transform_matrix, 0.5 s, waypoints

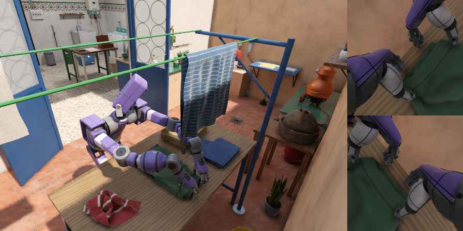R 747 -41 45, -7 -3 -100, 93 35 -7, 74, tips 15 3 125, 21 91 125, 4 91 125, -13 91 122. L 742 83 43, -6 3 -100, -93 36 7, 65, tips 15 -7 125, 22 -87 126, 4 -87 125, -13 -87 121. Base. Camera 1159 -722 995, -53 68 -50, 77 63 4
right matrix: -0.355 0.932 -0.067 0.747 0.935 0.354 -0.027 -0.041 -0.001 -0.072 -0.997 0.045; gripper: 0.074; thumb: 0.015 0.003 0.125; index: 0.021 0.091 0.125; middle: 0.004 0.091 0.125; ring: -0.013 0.091 0.122
left matrix: -0.362 -0.930 -0.065 0.742 -0.932 0.361 0.027 0.083 -0.002 0.070 -0.998 0.043; gripper: 0.065; thumb: 0.015 -0.007 0.125; index: 0.022 -0.087 0.126; middle: 0.004 -0.087 0.125; ring: -0.013 -0.087 0.121
base: 0.000 0.000 0.000

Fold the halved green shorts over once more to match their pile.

right matrix: -0.354 0.933 -0.065 0.747 0.935 0.353 -0.027 -0.042 -0.003 -0.070 -0.998 0.019; thumb: 0.015 0.002 0.125; index: 0.021 0.092 0.125; middle: 0.004 0.092 0.125
left matrix: -0.360 -0.931 -0.063 0.743 -0.933 0.359 0.028 0.083 -0.003 0.068 -0.998 0.018; index: 0.021 -0.087 0.126; middle: 0.004 -0.088 0.125
